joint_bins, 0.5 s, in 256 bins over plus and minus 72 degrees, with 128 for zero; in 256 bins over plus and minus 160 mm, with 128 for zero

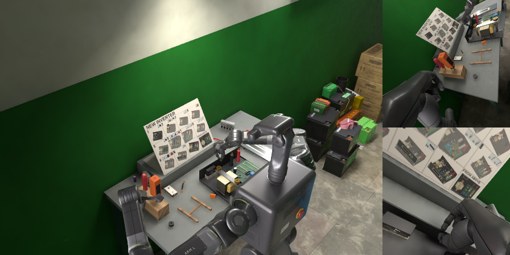R joints 56 56 -68 98 42 -63 56, 525 -309 77, -1 0 -100, 99 -15 -1, 0, tips 14 29 124, 19 43 117, 6 44 71, -10 40 62, -21 39 56. L joints 127 90 -115 118 107 -65 -18, 362 342 274, 0 0 -100, -70 71 0, 27, tips 16 -18 107, 16 -76 107, 6 -43 74, -10 -40 66, -21 -39 60. Torso joints 365. Base. Camera -478 882 1375, 59 -57 -57, -70 -71 -1

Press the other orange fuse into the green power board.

130 125 128 122 130 129 124 35 126 110 136 124 147 136 128 128 131 128 128 131 127 128 131 128 128 128 128 128 128 128 71 128 128 128 128 128 128 128 128 128 128 128 128 128 128 128 128 128 128 128
